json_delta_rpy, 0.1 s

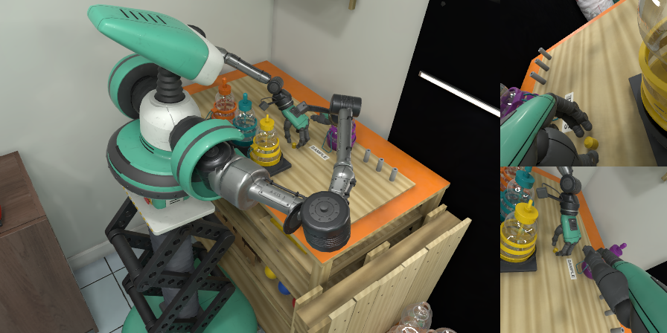R 412 -203 1097, 0 0 -100, 64 77 0, 30, tips 55 104 75, 27 143 97, 4 153 102, -17 145 98, -40 123 86. L 510 34 898, 0 0 -100, -34 94 0, 26, tips 15 -27 125, 24 -68 125, 7 -67 125, -10 -40 66, -21 -39 60. Base. Camera -330 -858 1848, 44 61 -66, 82 -57 2

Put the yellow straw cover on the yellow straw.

{"left": {"position": {"x": 0.2, "y": 0.1, "z": -1.6}, "grip": 0.18, "thumb": {"thumb_x": 0.0, "thumb_y": -1.9, "thumb_z": 0.0}, "index": {"index_x": 0.0, "index_y": 1.3, "index_z": 0.0}, "middle": {"middle_x": 0.2, "middle_y": 1.7, "middle_z": 0.0}}}
